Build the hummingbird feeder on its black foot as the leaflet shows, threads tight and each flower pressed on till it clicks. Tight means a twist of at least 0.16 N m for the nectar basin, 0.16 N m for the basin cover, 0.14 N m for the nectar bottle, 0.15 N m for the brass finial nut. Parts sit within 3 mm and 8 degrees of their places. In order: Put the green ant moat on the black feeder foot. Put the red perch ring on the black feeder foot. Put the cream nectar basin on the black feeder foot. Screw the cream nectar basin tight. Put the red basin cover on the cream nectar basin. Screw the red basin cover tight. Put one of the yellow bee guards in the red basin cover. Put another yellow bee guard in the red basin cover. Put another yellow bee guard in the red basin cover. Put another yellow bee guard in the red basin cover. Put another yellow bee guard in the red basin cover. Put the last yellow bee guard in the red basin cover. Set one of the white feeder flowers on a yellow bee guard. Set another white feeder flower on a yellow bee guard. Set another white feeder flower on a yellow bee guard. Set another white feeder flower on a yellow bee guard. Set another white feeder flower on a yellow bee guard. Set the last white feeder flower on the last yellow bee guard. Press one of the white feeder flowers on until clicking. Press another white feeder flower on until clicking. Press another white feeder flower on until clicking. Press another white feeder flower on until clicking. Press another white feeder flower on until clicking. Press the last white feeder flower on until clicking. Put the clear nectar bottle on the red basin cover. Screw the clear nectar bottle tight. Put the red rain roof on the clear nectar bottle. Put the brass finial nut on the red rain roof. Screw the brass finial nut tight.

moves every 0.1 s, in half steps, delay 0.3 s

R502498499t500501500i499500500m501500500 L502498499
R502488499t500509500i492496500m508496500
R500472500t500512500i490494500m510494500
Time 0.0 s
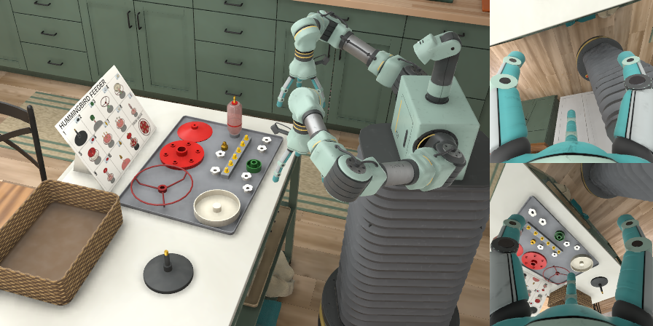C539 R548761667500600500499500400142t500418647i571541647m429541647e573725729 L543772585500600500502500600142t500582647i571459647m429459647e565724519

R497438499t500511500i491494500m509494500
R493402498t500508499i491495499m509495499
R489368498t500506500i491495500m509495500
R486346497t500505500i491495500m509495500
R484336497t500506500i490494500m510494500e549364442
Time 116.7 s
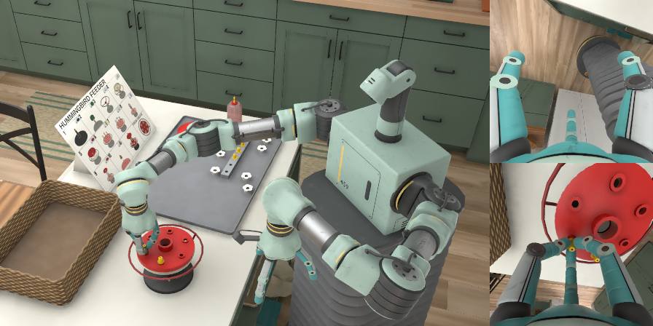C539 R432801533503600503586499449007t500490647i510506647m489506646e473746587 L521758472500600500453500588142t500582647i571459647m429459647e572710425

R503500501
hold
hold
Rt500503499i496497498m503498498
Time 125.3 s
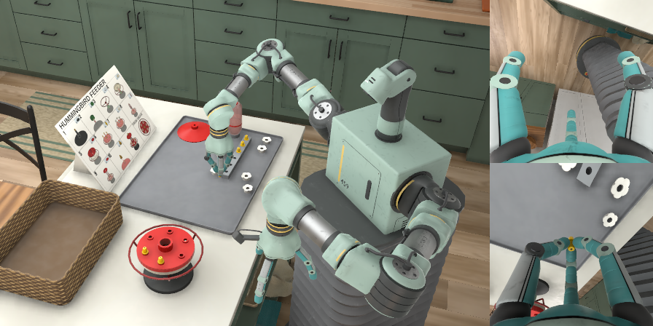C539 R480808624500600500592500462007t500489646i510505647m490506647e522731678 L521757472500600500453500588142t500582647i571459647m429459647e572710425

R466458342
R466458342
R465458340
R465456340
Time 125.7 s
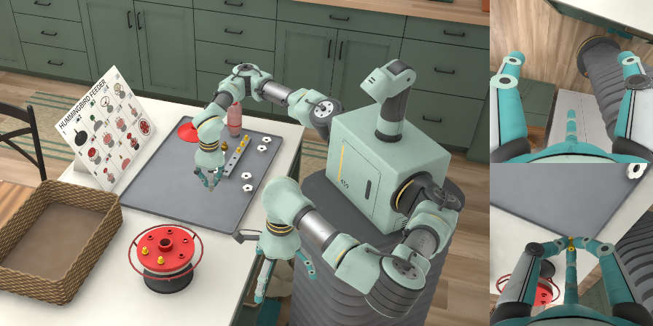C539 R474801598500600500592500462007t500489646i510505647m490506647e501745663 L521757472500600500453500588142t500582647i571459647m429459647e572710425

R467456340
R468458341
R468460341
R467468344
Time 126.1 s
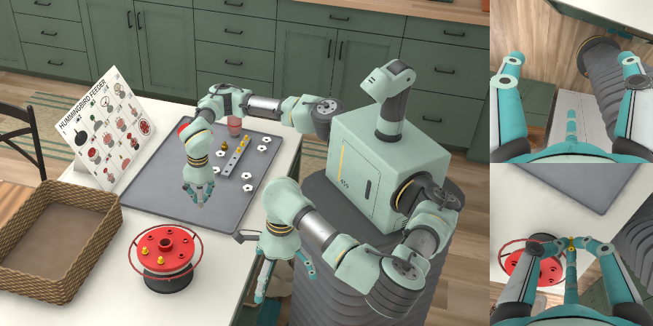C539 R468795572500600500592500462007t500489646i510505647m490506647e484748639 L521758472500600500453500588142t500582647i571459647m429459647e572710425

R469498362
R476532387
R487554428
R493554464
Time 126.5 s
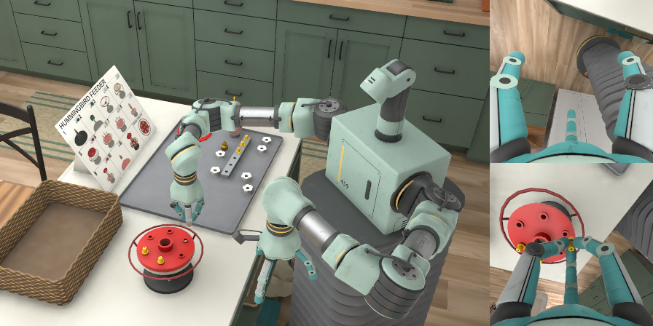C539 R462789546501600500592500462007t500489646i510505647m490506647e474745613 L521757472500600500453500588142t500582647i571459647m429459647e572710425

R498536488
hold
hold
hold
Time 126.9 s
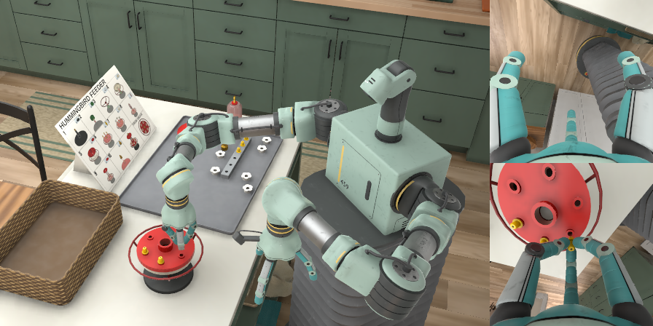C539 R458795530500600501592500462007t500489646i510505647m490506647e473748598 L521758471500600500453500588142t500582647i571459647m429459647e572710425

hold
hold
hold
R501498504
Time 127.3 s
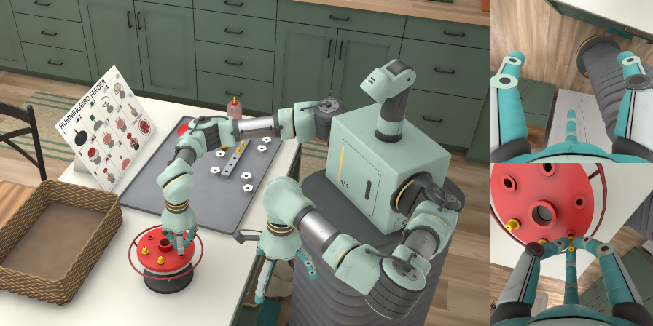C539 R458797530500600500592500462007t500489646i510505647m490506647e473750598 L521757472500600500453500588142t500582647i571459647m429459647e572710425

hold
hold
hold
R503502503499500498500
R501506504497500497500
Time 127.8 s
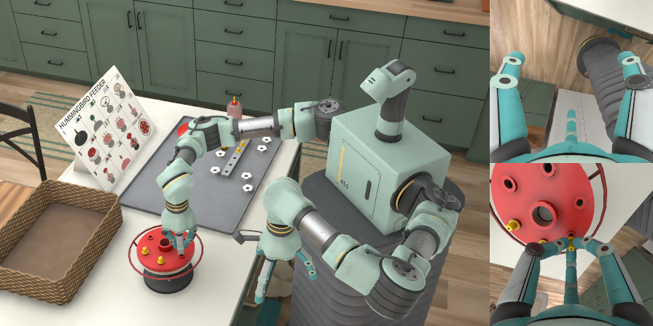C539 R458798530500600500592500462007t500489646i510505647m490506647e473750598 L521757472500600500453500588142t500582647i571459647m429459647e572710425

R501512504
R501516502
R503520501
R502520499
R503518501
